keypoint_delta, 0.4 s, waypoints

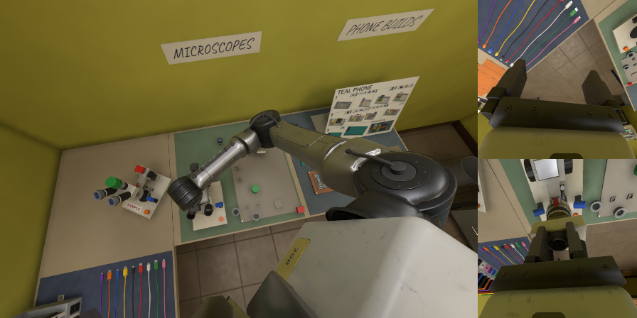R -152 660 95, -1 100 5, 98 0 20, 30. L -367 503 -237, 0 100 0, 64 0 77, 94. Base. Head -50 69. Camera 1646, 0 93 36, 100 0 0

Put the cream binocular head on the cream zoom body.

R500508500528501504470501492 L500500500 E500500
